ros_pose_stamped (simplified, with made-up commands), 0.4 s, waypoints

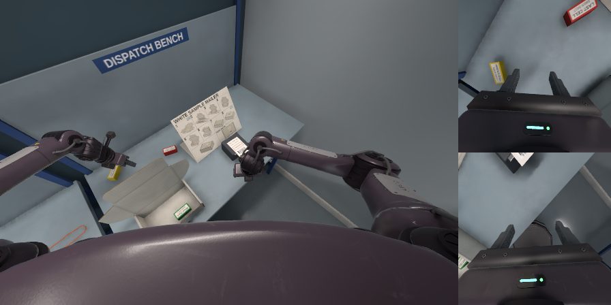R 409 -88 130, 21 -1 -98, -2 -100 0, 87. L 488 484 135, 25 -1 -97, -24 -97 -5, 62. Base. Camera 125 0 791, 53 -2 -85, -3 -100 0
right_pose: {position: {x: 0.4093, y: -0.0879, z: 0.1302}, orientation: {x: 0.994, y: -0.011, z: 0.106, w: 0.001}}
right_gripper: {position: 0.0867}
left_pose: {position: {x: 0.4885, y: 0.4843, z: 0.1346}, orientation: {x: -0.984, y: 0.124, z: -0.127, w: 0.011}}
left_gripper: {position: 0.0624}
base: {forward: 0.0000, left: 0.0000, turn_left: 0.000}

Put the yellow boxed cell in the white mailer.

right_pose: {position: {x: 0.4095, y: -0.0881, z: 0.1300}, orientation: {x: 0.994, y: -0.011, z: 0.106, w: 0.001}}
left_pose: {position: {x: 0.4947, y: 0.6159, z: 0.0580}, orientation: {x: -0.982, y: -0.001, z: -0.191, w: 0.002}}
